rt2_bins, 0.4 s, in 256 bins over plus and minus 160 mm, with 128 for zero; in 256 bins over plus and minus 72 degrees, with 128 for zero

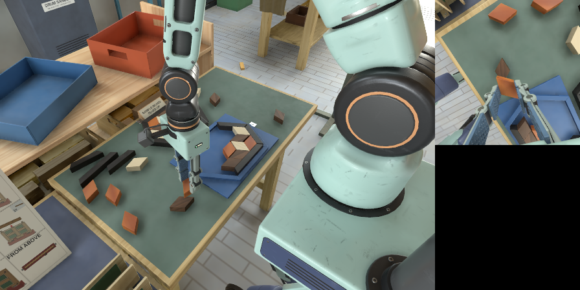R 342 51 792, 0 2 -100, 97 -23 -1, 33. Base. Camera 27 350 1343, 43 -56 -71, -79 -61 0

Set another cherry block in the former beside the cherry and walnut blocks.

0 134 45 124 128 128 145 201 128 128 128
